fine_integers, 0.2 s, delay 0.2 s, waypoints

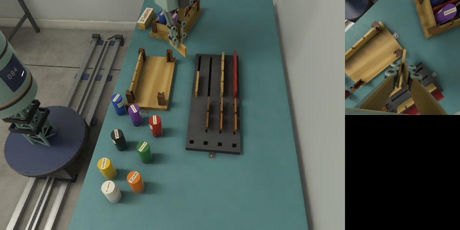R 833 122 114, 1 0 -100, 72 70 1, 5. Camera 968 -684 775, -13 56 -82, 99 14 -5
83333,12188,11443,12180,28855,49,534

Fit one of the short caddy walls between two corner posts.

79620,12449,12140,7601,30456,25,0
